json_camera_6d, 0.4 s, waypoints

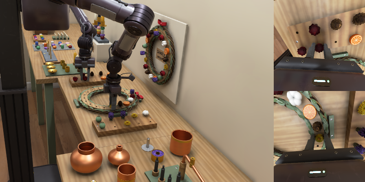R -117 71 1395, -7 91 40, 32 40 -86, 30. L -301 -75 1679, -7 92 39, 99 3 11, 26. Base. Camera 664, 7 -91 -40
{"right": {"position": [-0.117, 0.071, 1.395], "rotation": [0.944, -0.068, 0.323, 0.322, 0.403, -0.857], "gripper": 0.030}, "left": {"position": [-0.301, -0.075, 1.679], "rotation": [-0.093, -0.400, 0.912, 0.993, 0.028, 0.114], "gripper": 0.026}, "base": [0.000, 0.000, 0.000]}

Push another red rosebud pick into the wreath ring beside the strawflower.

{"right": {"position": [-0.117, 0.073, 1.395], "rotation": [0.946, -0.064, 0.318, 0.316, 0.401, -0.860], "gripper": 0.043}, "left": {"position": [-0.297, -0.105, 1.666], "rotation": [-0.110, -0.400, 0.910, 0.991, 0.021, 0.129], "gripper": 0.000}, "base": [0.000, 0.000, 0.000]}
